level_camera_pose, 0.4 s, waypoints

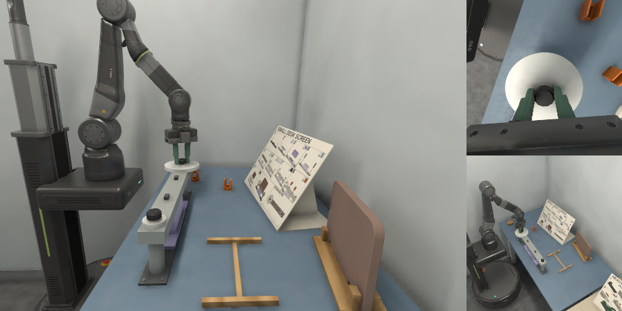R -188 257 887, 0 100 0, 83 0 56, 31. Base. Camera 405, 1 25 97, 100 -3 0
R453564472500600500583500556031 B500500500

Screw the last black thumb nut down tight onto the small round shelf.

R453564472500600500595500469025
